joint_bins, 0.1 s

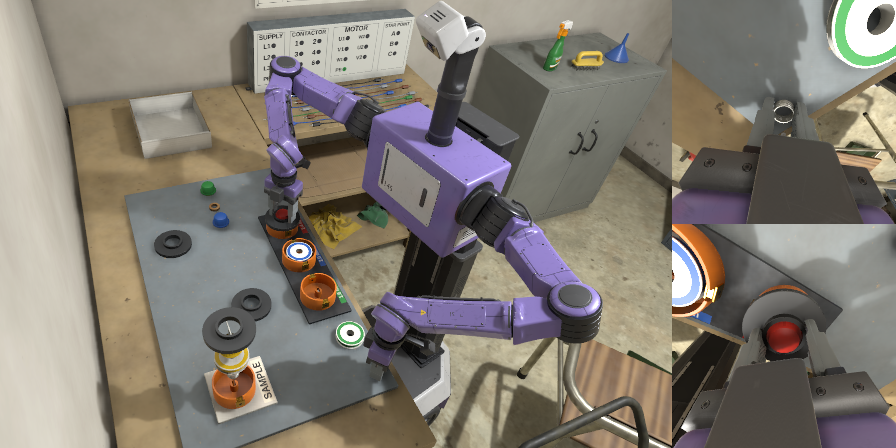R joints 119 75 58 139 -58 -98 66, 346 -240 78, 0 0 -100, 45 -89 0, 50. L joints 117 68 49 123 -65 -85 13, 413 276 27, 0 0 -100, -89 -45 0, 24. Torso joints 742. Base. Camera 957 672 1078, -49 -54 -68, -79 60 9

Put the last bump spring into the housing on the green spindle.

129 128 128 128 130 127 129 108 128 128 128 128 128 128 128 1 128 128 128 128
